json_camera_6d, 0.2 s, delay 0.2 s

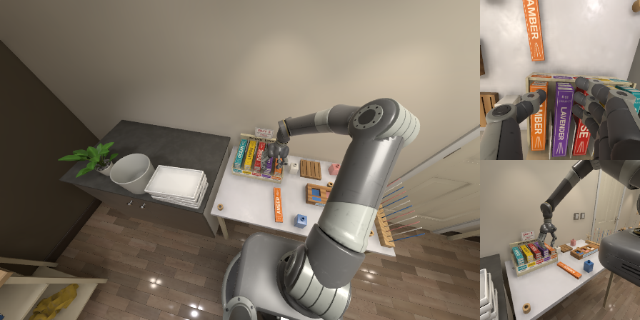R 191 30 955, -11 64 76, -98 -21 4, 51, tips 0 -38 176, 30 36 178, 0 36 178, -30 36 178. Base. Camera 950, 0 -61 -80
{"arm": {"position": [0.191, 0.030, 0.955], "rotation": [-0.186, 0.736, -0.651, -0.977, -0.210, 0.042], "gripper": 0.051, "thumb": [0.000, -0.038, 0.176], "index": [0.030, 0.036, 0.178], "middle": [0.000, 0.036, 0.178], "ring": [-0.030, 0.036, 0.178]}, "base": [0.000, 0.000, 0.000]}

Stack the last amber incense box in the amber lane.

{"arm": {"position": [0.208, 0.125, 0.890], "rotation": [-0.138, 0.747, -0.650, -0.986, -0.166, 0.019], "gripper": 0.052, "thumb": [0.000, -0.038, 0.176], "index": [0.030, 0.036, 0.178], "middle": [0.000, 0.036, 0.178], "ring": [-0.030, 0.036, 0.178]}, "base": [0.000, 0.000, 0.000]}
